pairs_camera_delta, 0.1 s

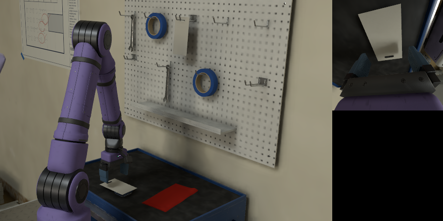R -205 255 1640, -2 97 25, -65 18 -74, 94. Camera 741, 3 -97 -26

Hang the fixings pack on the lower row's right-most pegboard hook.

position x=+0 y=+5 z=+1
